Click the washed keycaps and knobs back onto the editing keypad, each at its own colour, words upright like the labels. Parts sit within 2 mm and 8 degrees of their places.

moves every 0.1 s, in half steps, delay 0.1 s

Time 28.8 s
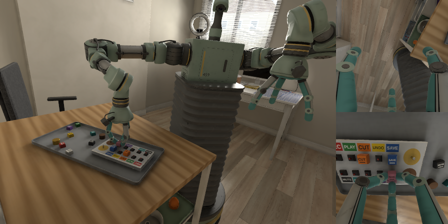C521 R463593403500600500435500576017t500482647i515509647m489507645e422514457 L588535377500600500401500483142t500582647i571459647m429459647e642485423

Rt500497500i503501500m497502500
Rt500496500i504502500m496502500
Ri504502500m495503501
Rm495503501
Rm496502501
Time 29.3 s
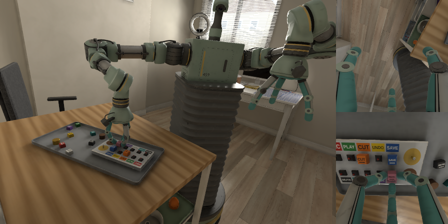C521 R463593403500600500435500576027t500477647i520512647m484509645e422514457 L588535377500600500401500483142t500582647i571459647m429459647e642485423

Rm497502501
Ri500500499m498501501
hold
hold
R502480500
R500466500t500505499i497498500m503498500
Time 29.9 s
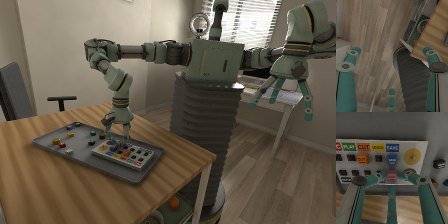C521 R463593403500600500435500576031t500477647i520512646m480512646e422514458 L588535377500600500401500483142t500582647i571459647m429459647e642485423

R500464498t500506499m504498500
R500474500t500506500i496498500m504498500
R500486496t500504500i496498500m504497500
R498494494t500504500i496498500m504497500
R498502494t500505500i496497500m504497500
